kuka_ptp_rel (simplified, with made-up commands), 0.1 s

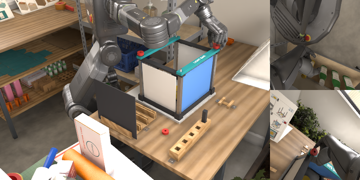R joints 83 88 -73 122 57 -97 86, 375 -475 1068, 0 0 -100, 55 -83 0, 17, tips 15 24 124, 15 69 125, 7 45 64, -10 43 57, -22 41 52. L joints -2 15 -70 29 -26 -22 3, 56 309 388, 14 72 -68, -8 69 72, 27, tips 15 -17 124, 15 -76 126, 7 -44 74, -10 -40 66, -21 -39 59. Torso joints 337. Base. Camera -322 -1467 1629, 24 79 -56, 95 -32 -5

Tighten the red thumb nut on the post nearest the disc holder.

R: PTP_REL {A1 0.08, A2 2.93, A3 -0.37, A4 -0.96, A5 4.27, A6 8.14, A7 -12.37}
R: GRIP(19.8)
L: PTP_REL {A1 -0.03, A2 0.18, A3 -0.03, A4 0.35, A5 0.29, A6 -0.14, A7 -0.26}
L: GRIP(26.9)
